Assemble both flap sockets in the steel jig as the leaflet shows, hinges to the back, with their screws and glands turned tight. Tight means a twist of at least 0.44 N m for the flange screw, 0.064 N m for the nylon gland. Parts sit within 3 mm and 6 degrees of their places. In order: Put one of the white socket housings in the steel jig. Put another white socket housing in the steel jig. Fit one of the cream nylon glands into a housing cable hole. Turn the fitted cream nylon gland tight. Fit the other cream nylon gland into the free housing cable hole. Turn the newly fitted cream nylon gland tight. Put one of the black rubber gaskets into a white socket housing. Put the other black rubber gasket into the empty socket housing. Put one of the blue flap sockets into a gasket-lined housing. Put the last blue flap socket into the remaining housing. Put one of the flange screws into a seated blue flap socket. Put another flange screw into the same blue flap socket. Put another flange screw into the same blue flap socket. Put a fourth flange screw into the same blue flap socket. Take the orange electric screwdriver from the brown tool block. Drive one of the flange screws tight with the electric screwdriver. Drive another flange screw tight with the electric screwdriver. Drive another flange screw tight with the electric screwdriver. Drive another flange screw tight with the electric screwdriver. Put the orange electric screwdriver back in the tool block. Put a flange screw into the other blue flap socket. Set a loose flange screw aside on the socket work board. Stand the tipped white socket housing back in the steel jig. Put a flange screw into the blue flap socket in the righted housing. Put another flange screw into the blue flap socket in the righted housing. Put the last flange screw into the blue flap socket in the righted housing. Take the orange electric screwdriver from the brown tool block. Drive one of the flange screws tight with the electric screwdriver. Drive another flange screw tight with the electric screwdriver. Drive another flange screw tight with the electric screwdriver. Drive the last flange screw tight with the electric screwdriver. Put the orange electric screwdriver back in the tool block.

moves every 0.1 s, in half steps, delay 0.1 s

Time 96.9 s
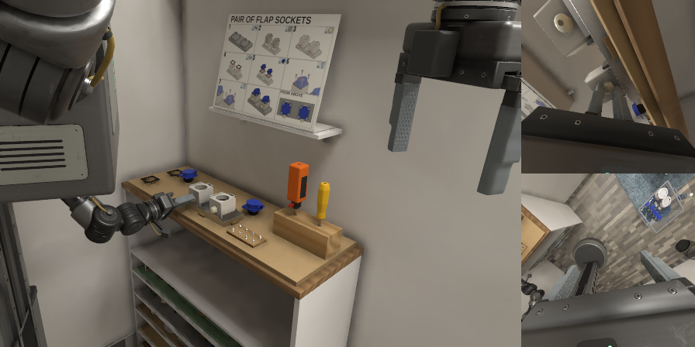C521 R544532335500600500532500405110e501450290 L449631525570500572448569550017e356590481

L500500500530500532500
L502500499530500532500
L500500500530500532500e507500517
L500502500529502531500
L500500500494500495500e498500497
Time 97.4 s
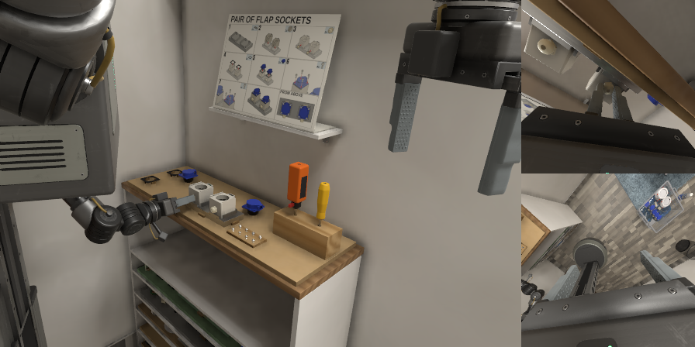C521 R544532335500600500532500405110e501450290 L449631525570500572433534565017e358590485

hold
hold
hold
hold
L500500500499500498513
hold
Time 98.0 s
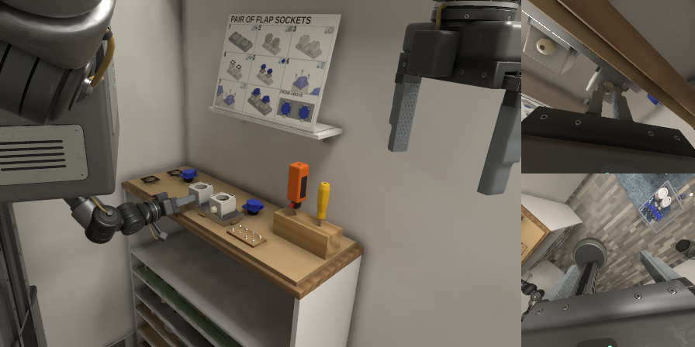C521 R544532335500600500532500405110e501450290 L449631525569500572434541563017e357590483

hold
L500500500
L498500497
L489500488
L477500477494500499500
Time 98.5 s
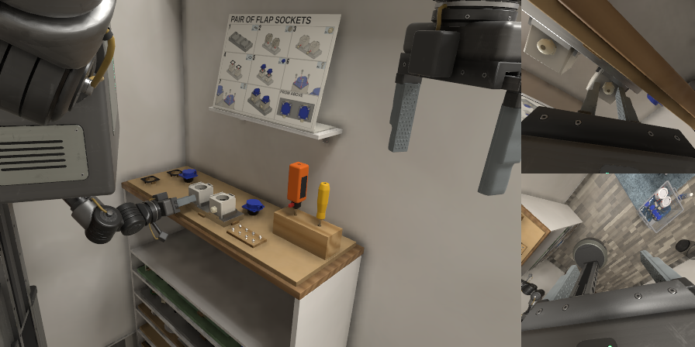C521 R544532335500600500532500405110e501450290 L449631525569500572434541563030e357590483

L467502467473500497500
L460506465450496491500
L458506468433492489500
L457504474426488489500
L461498486424482490500
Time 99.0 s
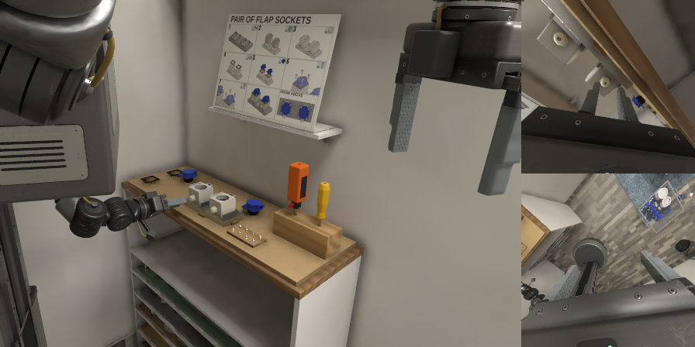C521 R544532335500600500532500405110e501450290 L442632519568517571435559547030e347584482

L466494497425478492500
L471490508425472492500
L473488517428468492500e483448576
L475486527432462494500
L475486535434460497500
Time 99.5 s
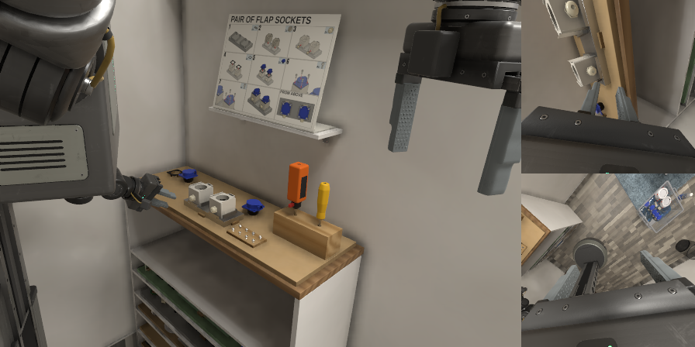C521 R544532335500600500532500405110e501450290 L433631518557555561437577490030e338571492

L478490535443462499500
L480492531453464499500
L484494529461466501539
L482494527465468503500
L485496528470468502500
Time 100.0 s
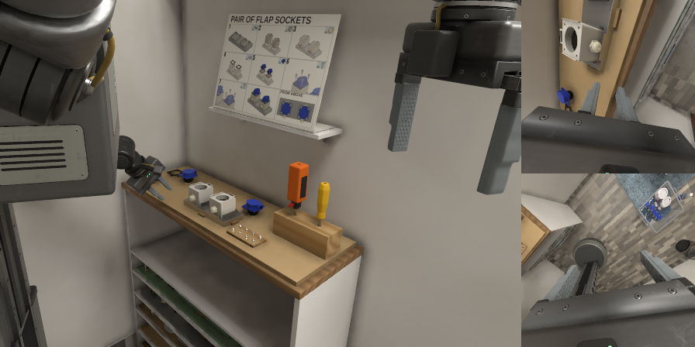C521 R544532335500600500532500405110e501450291 L429628526542579546449562440030e345552523

L485498528471468501500
L484500529470468502500
L480500534469466505500
L478500538469462505500
L473500541469458505500
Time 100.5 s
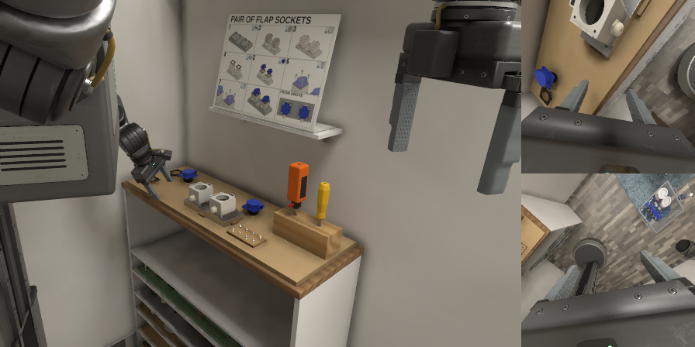C521 R544532335500600500532500405110e501450290 L425628533530589535467543416069e372521550

L468504552466450507500
L465506564461440511500
L463508573462430515500
L463510575463428517500
L463512573468426518500
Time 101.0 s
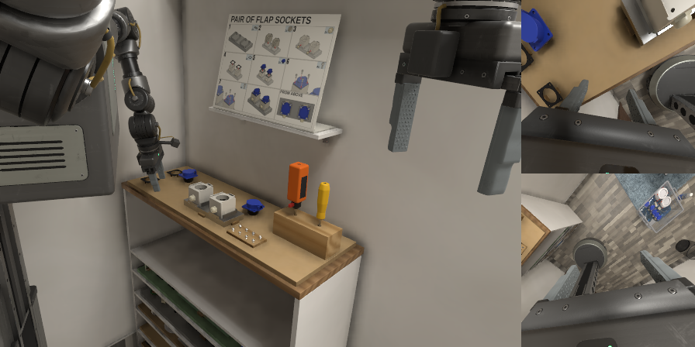C521 R544532335500600500532500405110e501450290 L418629546512598517506517402069e392502555

L462510571473426517500
L461510569482426513500e490516500
L462510574492428506500e480522499
L453514590499448498500e473522497
L446520600501472494500
